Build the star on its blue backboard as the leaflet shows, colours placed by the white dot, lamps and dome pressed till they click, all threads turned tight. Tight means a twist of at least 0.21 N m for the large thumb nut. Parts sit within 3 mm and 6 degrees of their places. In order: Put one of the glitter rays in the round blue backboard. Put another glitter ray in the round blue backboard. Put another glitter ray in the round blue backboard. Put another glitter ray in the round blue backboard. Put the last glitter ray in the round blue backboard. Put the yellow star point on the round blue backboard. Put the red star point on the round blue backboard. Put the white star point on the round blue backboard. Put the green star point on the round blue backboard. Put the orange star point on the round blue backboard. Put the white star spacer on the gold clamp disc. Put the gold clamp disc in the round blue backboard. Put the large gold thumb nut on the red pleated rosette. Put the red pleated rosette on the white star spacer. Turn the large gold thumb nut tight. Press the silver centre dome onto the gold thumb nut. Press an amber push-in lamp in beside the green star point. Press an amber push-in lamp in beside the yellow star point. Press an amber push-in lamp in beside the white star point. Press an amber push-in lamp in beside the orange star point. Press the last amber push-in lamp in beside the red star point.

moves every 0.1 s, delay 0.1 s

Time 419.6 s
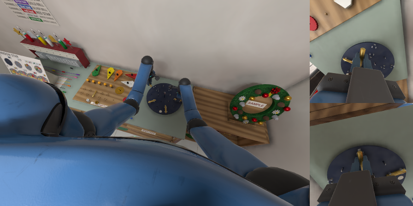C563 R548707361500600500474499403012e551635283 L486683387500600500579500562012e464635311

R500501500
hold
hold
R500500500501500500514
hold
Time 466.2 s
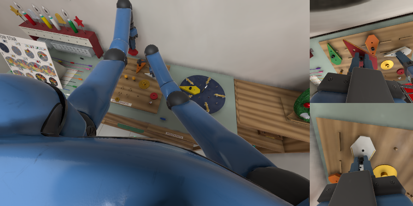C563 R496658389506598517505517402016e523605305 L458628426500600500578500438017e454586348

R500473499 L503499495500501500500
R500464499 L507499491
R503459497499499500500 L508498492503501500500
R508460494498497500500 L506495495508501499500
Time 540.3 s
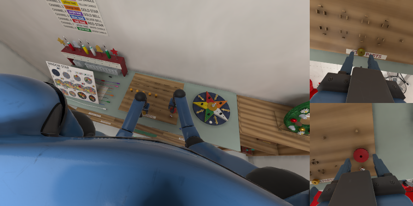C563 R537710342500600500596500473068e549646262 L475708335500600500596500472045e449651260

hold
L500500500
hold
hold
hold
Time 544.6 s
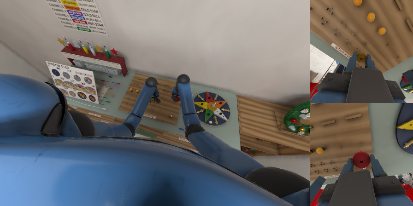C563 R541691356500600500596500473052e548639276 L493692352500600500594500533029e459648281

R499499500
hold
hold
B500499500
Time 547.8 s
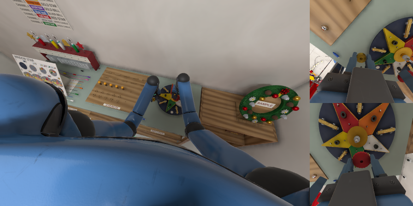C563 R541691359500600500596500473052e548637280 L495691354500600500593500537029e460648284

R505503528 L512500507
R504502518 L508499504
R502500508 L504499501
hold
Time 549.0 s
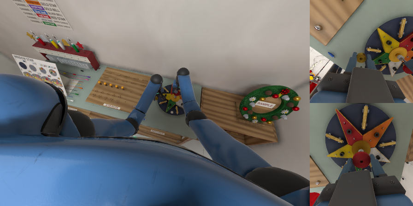C563 R543693371500600500596499473052e549629291 L501691356500600500593500537029e463646287

hold
hold
hold
R500502501
R499505501
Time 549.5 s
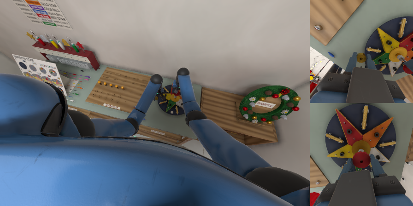C563 R543693371501600500596499473052e549628291 L501691357500600500593500537029e463646287

R499506500
R500507500500500501500
R500507499
R500507499
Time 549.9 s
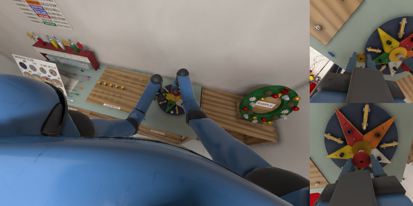C563 R543695371500600500596500473052e549628292 L501691357500600500593500537029e463646287

R500507500
hold
hold
hold
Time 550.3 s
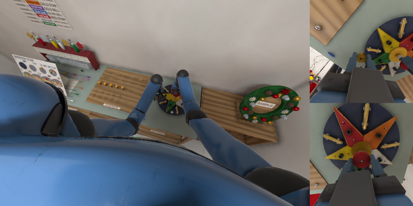C563 R543697371500600499596500473052e549628292 L501692356500600500593500537029e463646287

hold
hold
R500504500
R500509500
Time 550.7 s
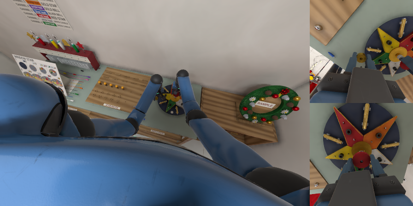C563 R543697371500600500596500473052e549628292 L501691357500600500593500537029e463646287

R500512500
R500513500
R500511500
R500508500500500500513
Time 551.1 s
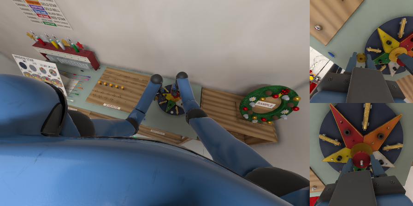C563 R543703371500600499596500473052e549627293 L501691357500600500593500537029e463646287

hold
hold
hold
hold
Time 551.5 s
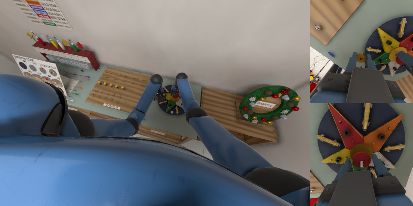C563 R543704371500600499596500473065e549626294 L501691357500600500593500537029e463646287

hold
R500499499
R500494499
R500487500500500500472
R500479500
R500474498
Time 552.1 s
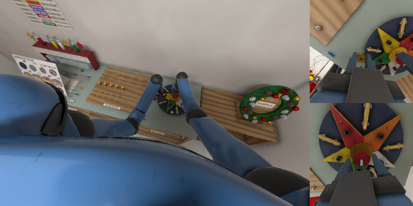C563 R543702371500600499596500473065e549627293 L501691357500600500593500537029e463646287

R501478489
R502485477
R504491464
R505496453 L501499500500499501500
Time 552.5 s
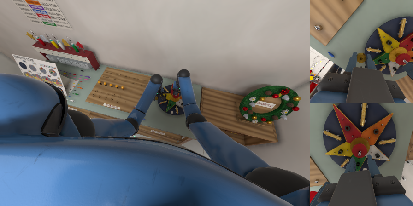C563 R544692366500600500596500473037e549633286 L501692356500600500593500537029e463646287

R505499448 L504499501500496501500
R505500447 L507499502500492500500
R505501447 L511500503500487500500
R505501448 L513500504500483500500
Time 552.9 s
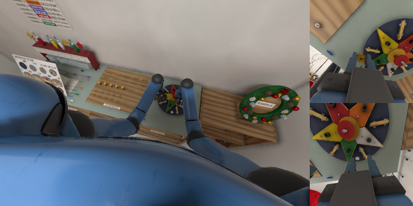C563 R546691345500600500596500473037e551644266 L502691357499600500590501543029e464646289

R505501451 L514500505501483499500
R505501456 L515500505501483499500
R503501469 L515499505500482500500
R502500481 L515499505500483500500
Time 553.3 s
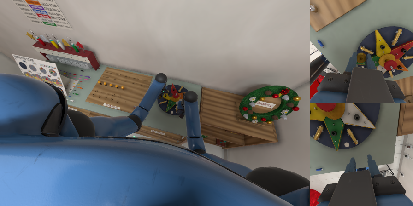C563 R548691323500600500596500473037e552650246 L509692359500600500576500565029e468644291

R501500491 L514500505500483500500
L514500505500483500500
L514500505500483500500
L515500505501482500500
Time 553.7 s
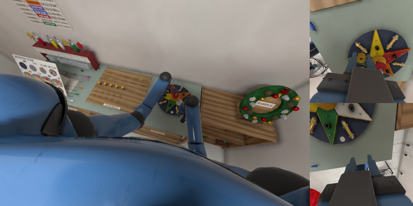C563 R548691318500600500596500473037e552651241 L515692361499600500556501583029e472641295

L515500504501482499500
L514499504500483499500
L514499505500483500500
L515499506500483500500
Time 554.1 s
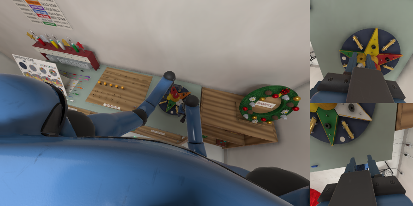C563 R548691318500600499596500473037e552651241 L521692363500600500532500595029e475639298

L514500505500483500500
L514500505500483500500
L515500504501483500500
L515499504501482499500
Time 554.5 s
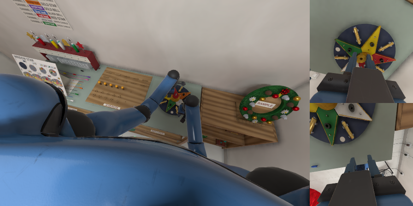C563 R548691318500600499596500473037e552651241 L528692366499600500506500600029e480635302

L514499505500482499500
L514499505500483500500
L515500505500483500500
L514500505500483500500
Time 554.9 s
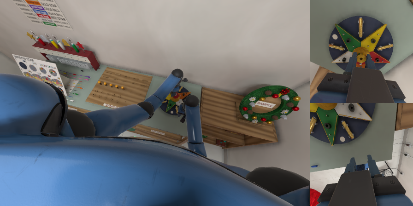C563 R548691318500600499596500473037e552651241 L535692368500600500478500598029e485631306

L514499504500483500500
L514499504501483500500
L512500504501486500500
L509500503500490499500
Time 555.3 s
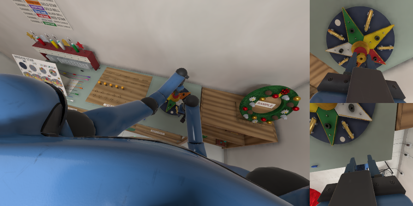C563 R548691318500600499596500473037e552651241 L541692370500600500453500588029e490625309

L505499502500494499500
hold
hold
hold
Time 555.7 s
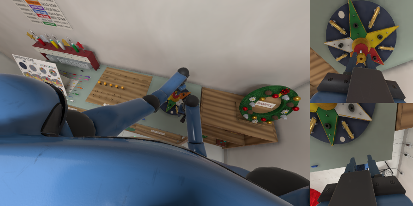C563 R548691318500600499596500473037e552651241 L543692371500600500445500583029e492623311

hold
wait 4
L500502499
L501504499
L501506500
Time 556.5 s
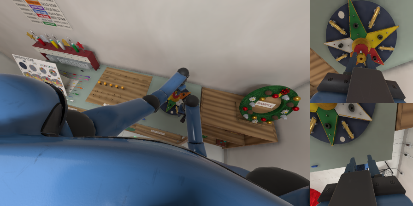C563 R548691318500600499596500473037e552651241 L543693371500600500445500583029e492623311

L501506500
L500506500
L500506500
hold
